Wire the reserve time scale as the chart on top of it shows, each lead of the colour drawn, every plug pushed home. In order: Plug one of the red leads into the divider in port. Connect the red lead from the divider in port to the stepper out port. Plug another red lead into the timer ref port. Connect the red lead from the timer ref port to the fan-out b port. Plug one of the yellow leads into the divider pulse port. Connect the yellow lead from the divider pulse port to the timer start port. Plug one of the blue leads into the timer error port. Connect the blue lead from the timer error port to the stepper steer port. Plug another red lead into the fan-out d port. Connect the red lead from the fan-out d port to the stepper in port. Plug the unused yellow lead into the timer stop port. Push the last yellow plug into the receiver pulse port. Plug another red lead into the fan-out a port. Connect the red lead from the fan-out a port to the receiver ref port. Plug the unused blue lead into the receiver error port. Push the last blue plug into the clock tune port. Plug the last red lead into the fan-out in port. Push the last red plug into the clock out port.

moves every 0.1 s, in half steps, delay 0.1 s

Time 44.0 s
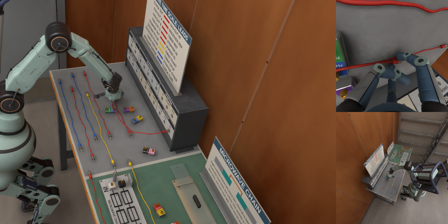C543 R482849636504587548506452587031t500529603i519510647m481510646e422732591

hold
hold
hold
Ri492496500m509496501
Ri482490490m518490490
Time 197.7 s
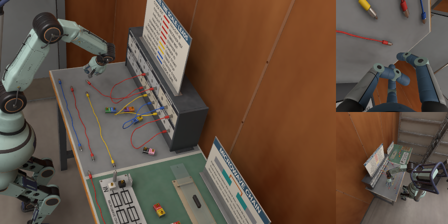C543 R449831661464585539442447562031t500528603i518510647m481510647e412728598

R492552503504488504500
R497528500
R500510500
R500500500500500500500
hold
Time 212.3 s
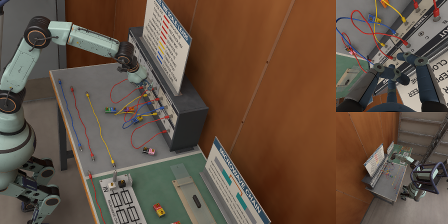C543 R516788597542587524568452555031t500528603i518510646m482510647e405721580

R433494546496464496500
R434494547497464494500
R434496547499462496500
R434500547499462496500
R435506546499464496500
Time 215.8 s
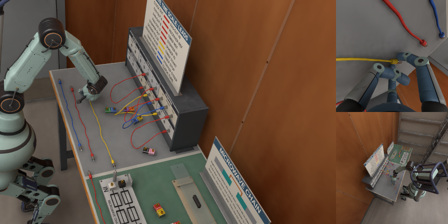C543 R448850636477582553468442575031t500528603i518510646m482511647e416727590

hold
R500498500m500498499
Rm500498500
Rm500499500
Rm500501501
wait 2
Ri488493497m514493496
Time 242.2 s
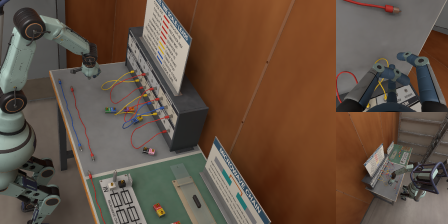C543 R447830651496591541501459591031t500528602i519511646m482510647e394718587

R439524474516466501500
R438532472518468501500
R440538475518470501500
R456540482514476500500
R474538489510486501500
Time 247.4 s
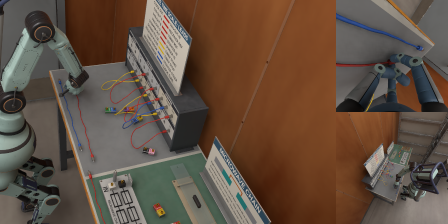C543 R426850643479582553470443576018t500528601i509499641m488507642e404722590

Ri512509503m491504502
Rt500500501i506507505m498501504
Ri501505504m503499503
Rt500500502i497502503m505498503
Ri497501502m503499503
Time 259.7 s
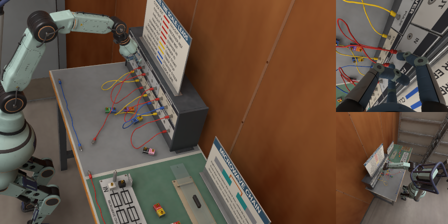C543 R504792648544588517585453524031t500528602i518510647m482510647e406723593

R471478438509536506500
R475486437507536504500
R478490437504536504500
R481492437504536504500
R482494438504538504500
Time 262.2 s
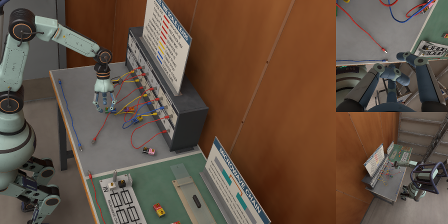C543 R475812573512592462509461408030t500528603i518510647m482510647e390716581

R481564470489534509500
R483566472487534507500
R486570475486534506500
R486574478485532507500
R487574482485530507500
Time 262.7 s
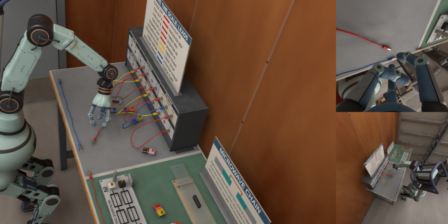C543 R470830565491587451482450415030t500528603i518510647m482510647e406722584

R494564489487522504500
R497550494490512502500
R497528497
hold
hold
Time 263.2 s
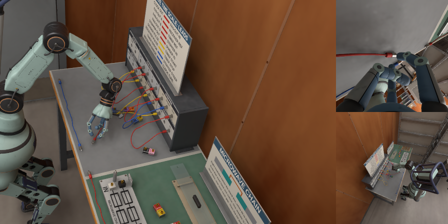C543 R468843563481582446473442423030t500528602i518510647m482510647e420730587

hold
R496514501500492500500
R493526501500486500500
R494528500500486500500
R494522500500490500500
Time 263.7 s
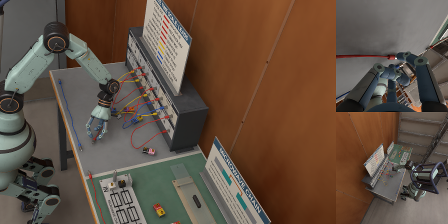C543 R467847563485582444478442421030t500528602i518510647m482510647e421730587

R497518500500494500500
R500514500
hold
Ri500501500
Rm500500499
Rm499499499
hold
R501498499i500499500
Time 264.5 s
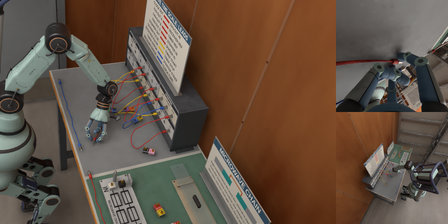C543 R467850563487582444481442421031t500528602i518511647m482511646e422731588

R501496499i501499500
Rm500500501
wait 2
Ri500501500
Ri491496500m509496500
Ri482490490m518490490
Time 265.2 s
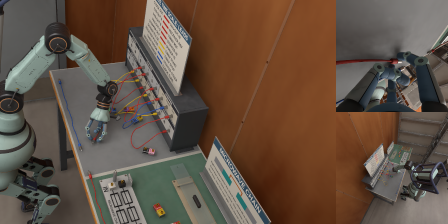C543 R467850563487582444481442421031t500528602i518510647m481510647e422731588

Ri482490490m518490490
Ri483490489m517490489
Ri481495488m519494488
Ri480497488m520496488
hold
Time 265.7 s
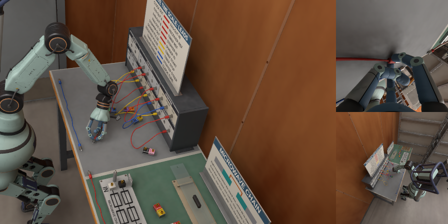C543 R467849563487582444481442421017t500528603i511501643m489502643e422731588

Rt500500498
Ri481498489m519497489
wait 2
R500488500
R500474500503498500500
R499454504506490497500
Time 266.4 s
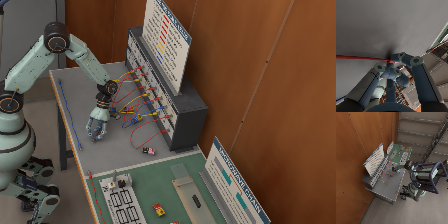C543 R467848563487582444481443420017t500528601i511501643m489502643e421730588

R499440510507484493500
R499428521510476490500
R500422534513470490500
R500428542511466491500
R500438548510466490500
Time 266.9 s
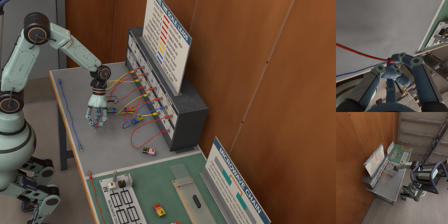C543 R467830569505587451495451413017t500528601i511501643m489502643e403720584

R500448554508466491500
R502452558508464494500
R503460559507464496500
R503466562506464497500
R503472565504464499500
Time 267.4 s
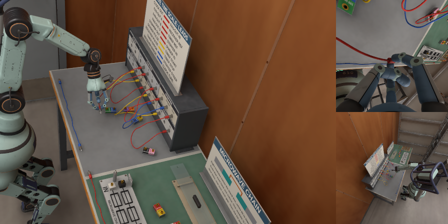C543 R468817584526589462522457413017t500528601i511501643m489502643e386715580

R503476568504462499500
R503478571504462499500
R505480569504464499500
R503484571503464500500
R503488574503462500500
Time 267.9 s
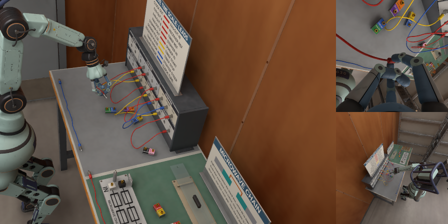C543 R470810604538589476550458424017t500528601i511501643m489502643e381714578

R505490575501462501500
R505492575501464501500
R505492578500462500500
R504494579499462499500
R505494581499462499500
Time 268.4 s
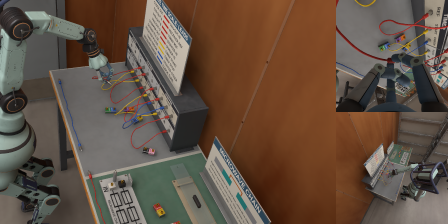C543 R472808625544589490574458447017t500528601i511501643m489502643e384715580

R505494583500462500500
R506496585500464497500
R509498588499464496500
R511500589499462496500
R512502590499462496500
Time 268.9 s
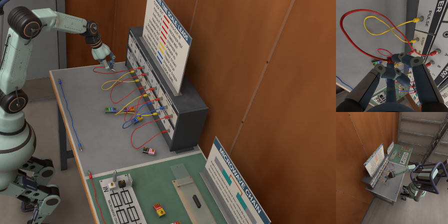C543 R474807649546588504586456476017t500528601i511501643m489502643e391717586

R512504593499462496500
R515510596497462494500
R521522593494464494500
R528536589493466496500
R539556569490470496500
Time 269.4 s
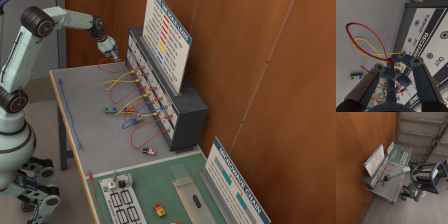C543 R479810675546587516587452509017t500528601i511501643m489502643e399722599

R547572543489474497500
R545566525489480497500
R540548517491486497500
R531528511
R523514508501498499500
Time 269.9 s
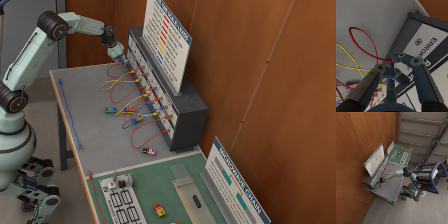C543 R490825684545588516583453530017t500528601i511501643m489502643e411733613

R511506503
hold
hold
hold
hold
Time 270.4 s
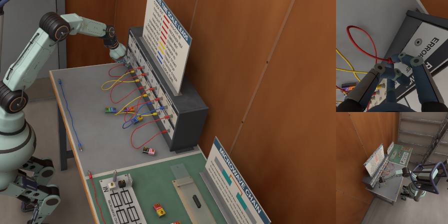C543 R492826685545588517582452530017t500528601i511501643m489502643e413735615

R509498503501496499500
R517498506500492497500
R517498506
R514500506500498500500
R511500506
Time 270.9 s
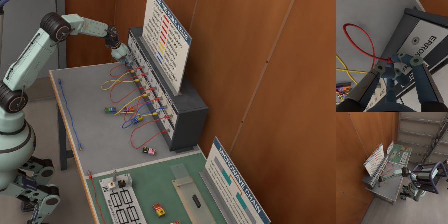C543 R495826686546587518581451533017t500528601i511501643m490501643e414736615

R511500506
R511500506499500501500
R511500506t500500501
R509500503
R503500500t500500502
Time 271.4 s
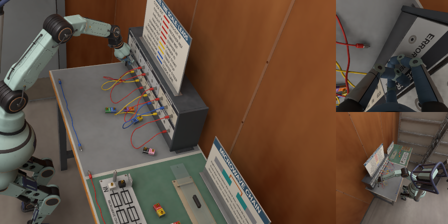C543 R498826688545588518581452533010t500528601i505501640m494501640e416738617

hold
hold
Ri506506506m494506506
Rt500500498i513510507m487510506
hold
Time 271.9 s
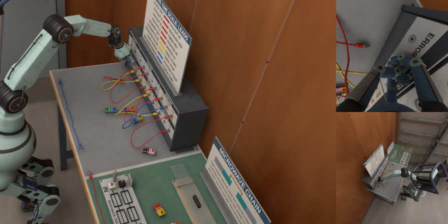C543 R498826688545588518581452533014t500528603i507503643m492503643e416739617

hold
Rm497502501
hold
Rt500500501
hold
Rt500500501
Rt500500501
Ri501501500
Ri502501500
hold
R490500499i502502500
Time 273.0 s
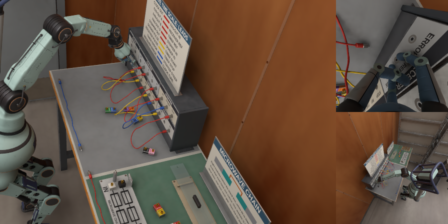C543 R498826687545588518581452533031t500528602i518510646m482511647e416739617

R477500495496498501500
R463500492489494503500i499500500
R452504486480492503500
R452514481473492504500
R455528475469492506500i499499500
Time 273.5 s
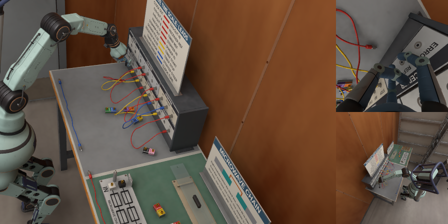C543 R491826685543589513580456540032t500528602i519511647m482511647e413736616

R467538473469494506500
R479546473469498506500
R494548477470500505500
R506546483475500503500
R510538487484500502500
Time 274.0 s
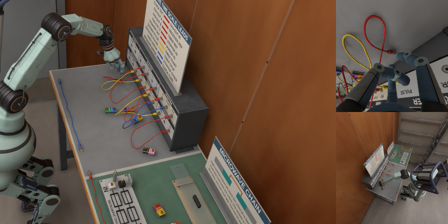C543 R483837678538592489580473554031t500528603i518511646m482511647e414741622

R510526490
R506512494
R501504499
hold
hold
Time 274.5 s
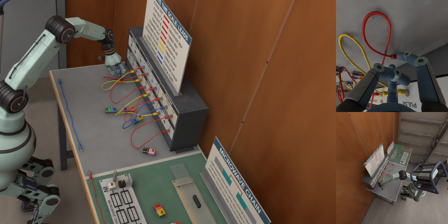C543 R485843676537591483580478555031t500528602i518511646m482511647e416745625

R503510497
R506520497
R507520496
R506514497
R504510499
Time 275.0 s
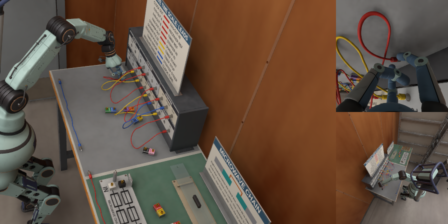C543 R486846675537591483580478555031t500528602i518511646m482511647e417746626

R503506500
hold
R500502500
hold
hold
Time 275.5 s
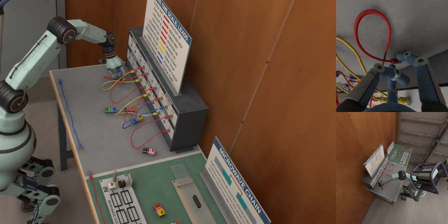C543 R487847675537591483580477555031t500528603i518511646m482511647e418747626

Ri492495500m508495500
Ri482490490m518490490
Ri482490490m518490490
Ri482491489m518491489
Ri481495488m519495488
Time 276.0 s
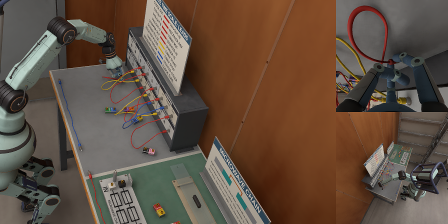C543 R487847675537591483580477555019t500528603i512502643m488502644e418747626

Ri480498488m520498488
hold
Ri480499489m520499489
Rt500500498
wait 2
R496490501
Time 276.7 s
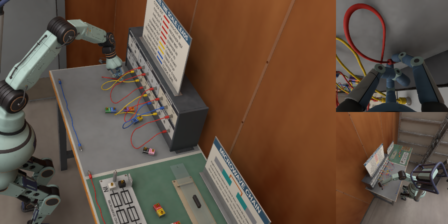C543 R487847675537591483580477555018t500528601i511501643m489501643e418747626

R490478504
R486466506504500496500
R482456507511500489500
R480452509520498483500
R482454510527498481500
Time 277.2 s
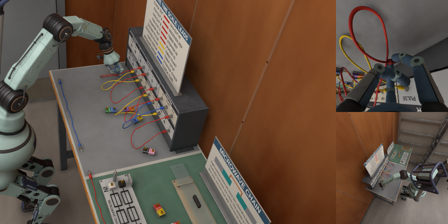C543 R483839677543590488579470554018t500528601i511501643m489501643e414742623

R489456511532498481500
R499460516532500484500
R516468518535502487500
R533480518535502490500
R543488517532502493500
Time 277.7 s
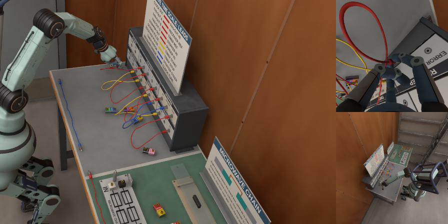C543 R484829681557581514572443540018t500528601i511501643m489501643e407731613

R541494518527502496500
R533498515516502498500
R524498510
R513498504
hold
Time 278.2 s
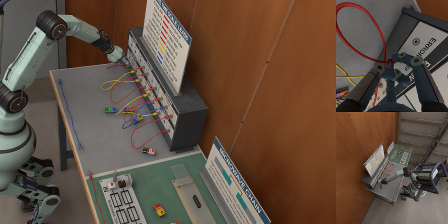C543 R493827685559577525571436530018t500528601i511501643m489501643e410732612

R500500500
hold
R501500501
R506500503
R510498504497500500500
R511500503
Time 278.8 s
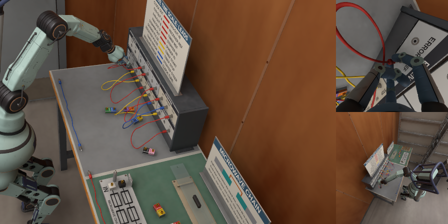C543 R494827686559577525570436530018t500528601i511501643m489501643e411733613

R511500506
hold
hold
R503500500
hold
